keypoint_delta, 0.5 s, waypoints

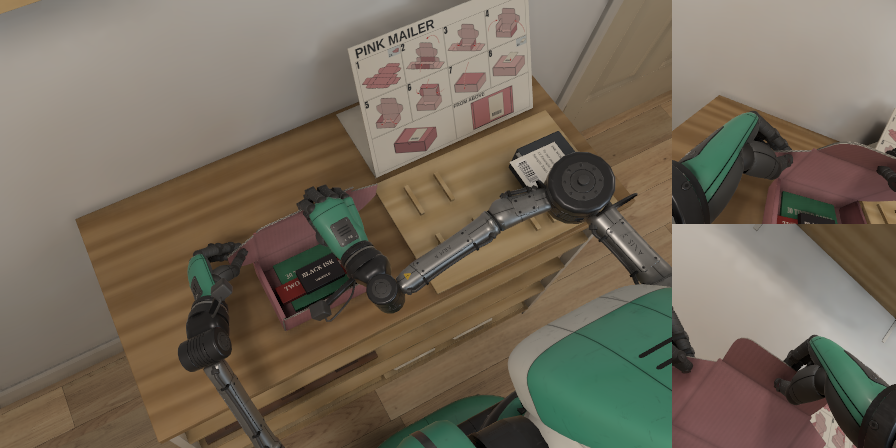R -40 971 511, -40 66 64, -35 -75 55, 0, tips 15 38 124, 20 52 125, 4 52 124, -12 51 121, -27 55 110. L -164 1033 459, 53 51 68, 79 1 -62, 0, tips 14 -39 124, 18 -51 125, 5 -54 125, -13 -58 121, -27 -49 110. Base. Camera 2004, 1 90 44, 100 -1 0

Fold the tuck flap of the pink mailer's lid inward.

R519549470475436541480421534t502521491i500490496m500496498r500497499l500496499 L499500500500500499500500499t504478490i501513494m500508496r500502499l500500500 B500500500
